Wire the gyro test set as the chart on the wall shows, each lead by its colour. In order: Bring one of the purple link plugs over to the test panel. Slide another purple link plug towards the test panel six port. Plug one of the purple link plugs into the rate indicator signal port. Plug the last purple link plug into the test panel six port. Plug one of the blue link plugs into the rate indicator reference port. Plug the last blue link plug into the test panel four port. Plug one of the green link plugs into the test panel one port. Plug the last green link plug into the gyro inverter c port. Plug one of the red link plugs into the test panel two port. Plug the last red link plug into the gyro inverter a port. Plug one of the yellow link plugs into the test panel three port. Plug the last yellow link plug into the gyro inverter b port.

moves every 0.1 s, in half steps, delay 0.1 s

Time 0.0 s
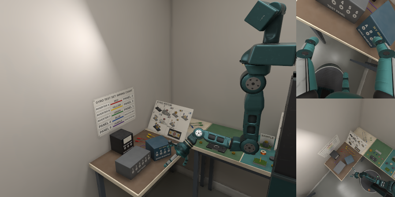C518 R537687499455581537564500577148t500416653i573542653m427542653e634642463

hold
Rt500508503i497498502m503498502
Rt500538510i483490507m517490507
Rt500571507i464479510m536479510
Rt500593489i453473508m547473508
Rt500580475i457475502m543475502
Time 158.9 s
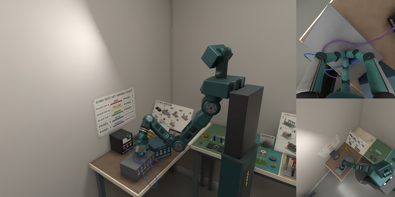C518 R481688516479598497537510592008t500490648i510506649m487508651e550674520

hold
hold
R501500498t500502499i494496497m510494495
R501502498t500501500i499499500m502499500
Rt500499500i501500500m499500500
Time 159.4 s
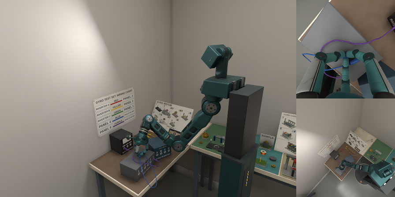C518 R481688516480598498537510593009t500490648i510506649m486508652e550674520

Rt500498500i501501499m499501499
Rt500497500i502501499m499501499
Rt500497500i502501500m499501499
Rt500492502i507504502m494503501
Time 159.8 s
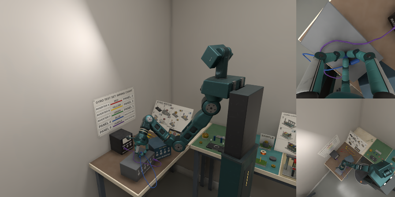C518 R481688516480598498536510593013t500487648i511507648m484509651e550674520

Rt500491503i508505503
Rt500491504i508505503m495503501
Rt500494503i506503502
Rt500496502m496502501
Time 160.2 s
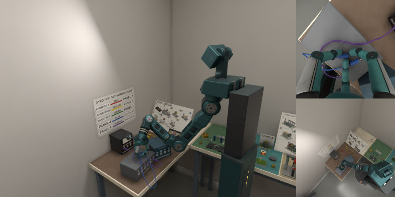C518 R481688516480598498536510593030t500477652i520512652m480512652e550674520

R500498500i502501501
R500488500t500498500m496502501
R500474500
R500454500499500502500m499500500
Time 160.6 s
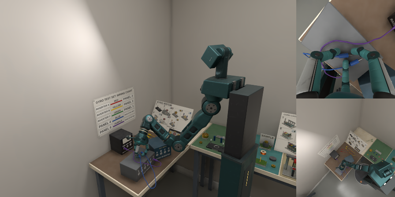C518 R481687516480598498536510593035t500474652i522513652m477513653e549673520

R500446500m501500500
R500462500
hold
hold
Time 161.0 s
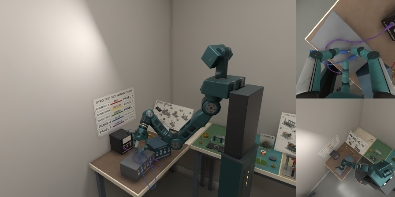C518 R481678516479598497536511593036t500474652i522513653m477513653e545670521

hold
R503480495496504507500t500505500i496498500m504497500
R504464489497508514500t500504499i495497498m505497498
R508472486510500524500t500501500i498499500m502499500
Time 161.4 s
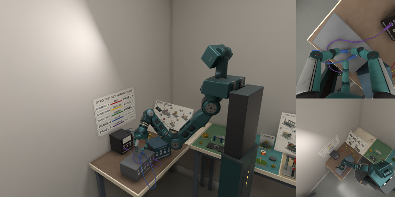C518 R481673514472596497538514591028t500478652i519511652m481511652e545670521

R509488484524488531500t500502499i497498499m503499499
R508496486535482533500t500507498i491495497m509495497
R506500489539480533500t500501500i499499500m501499500
R505502491541478529500t500505498i493496497m507496497
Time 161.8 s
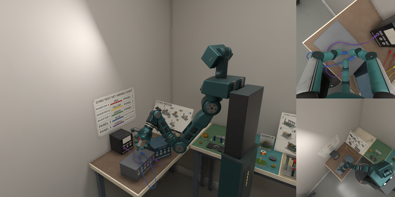C518 R482672512452587513526500597018t500481651i514508650m485508650e553676515

R504502493543476526500t500497502i505503502m496502502
R504502493545474522500
R504502493544474520500
R504502493545474518500i502501501
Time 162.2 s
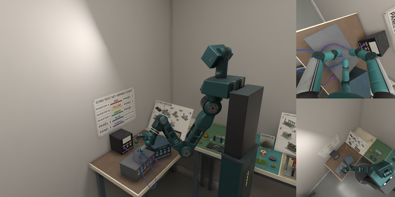C518 R482672511433568529509468595025t500479653i518510652m482510652e561680510

R504502493546474516500
R503502495546472512500
R503504495547472510500
R503504495548472508500
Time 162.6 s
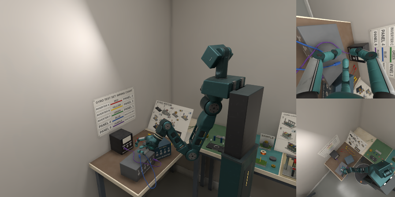C518 R483672510422552534496442581026t500479653i518511652m482510652e569683507

R503502495549474506500
R502500496548474504500
R502502496547472501500
R504502497548472499500
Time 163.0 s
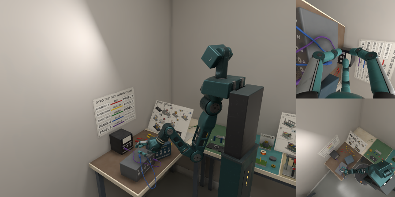C518 R483672509414538533485417554026t500479653i518511652m482510652e574685505

R502502496548472499500
R502502496549474497500
R502502496549474495500
R502502496550474493500
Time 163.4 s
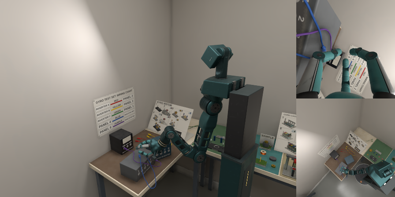C518 R483672508408528527476405517026t500479653i518511652m482510652e578686505

R501502498548474492500
R501500498548474492500
R502500496549474490500
R502500496548476488500
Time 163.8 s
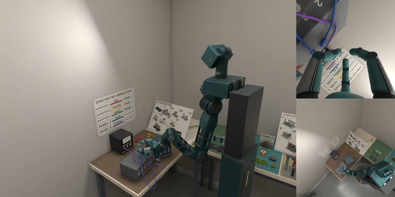C518 R484673508405526517470409473026t500479653i518511652m482510652e580686505

R501500498547478485500
R501500498547478485500
R500500496548478483500
R500500496549478481500
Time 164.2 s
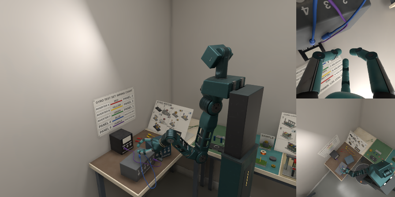C518 R484673507406533512467429438026t500479653i518511652m482510652e579686504

R500500496547478480500
R502502496547480478500
R500500496546482475500
R500500496546482475500
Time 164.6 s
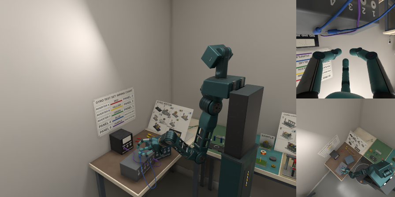C518 R484673506411545512469460414026t500479653i518511652m482510652e576685502

R500500496545482472500
R500500496544486469500
R498500495544488469500
R498502495542488469500
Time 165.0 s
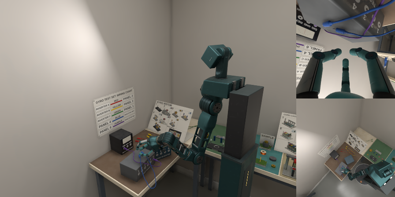C518 R484674505420557518473492404026t500479653i518511652m482510652e571683498

R498502495542490466500
R498502495541492463500
R498502495539494462500
R497502496538496459500
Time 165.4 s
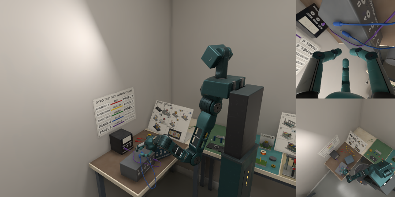C518 R485675505438570535483531407026t500479653i518511652m482510652e565680493

R497504496538496459500
R497504496537498458500
R498504495537500458500
R498504495535500457500
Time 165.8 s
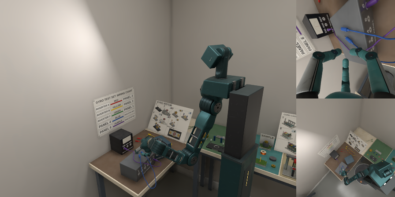C518 R485675504457574552496556417026t500479653i518511652m482510652e558676488

R497506496534500459500
R496510498531502460500
R496514500526502464500
R497526505516502479500
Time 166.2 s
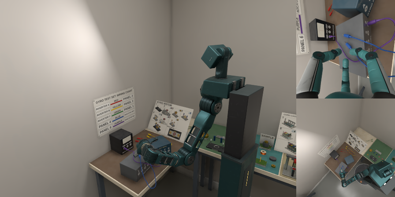C518 R485677504480569569514572432026t500479653i518511652m482510652e553672484

R498534508507500492500
R501524507
hold
hold
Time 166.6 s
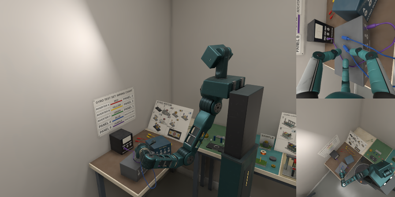C518 R485682506482568571517573434026t500479653i518511652m482510652e553673485

R500500500
hold
hold
R495504513500504500500
R490510526500510500500
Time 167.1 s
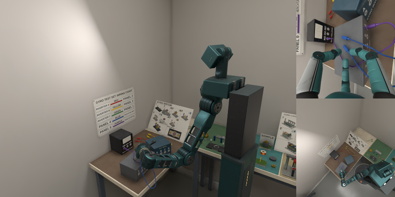C518 R484682507483568571516573434026t500479653i518511652m482510652e553673485

R487514532499512502500
R488514530499510502500
R494514524500506500500
R498514517
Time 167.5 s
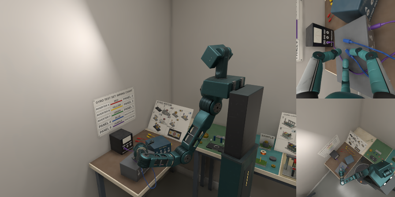C518 R482686513488568572511573433026t500479653i518511652m482510652e550671487

R500512509
R499510502t500501500i499500500
R500510500m501500500
R500508500t500502500i499499500m501499500
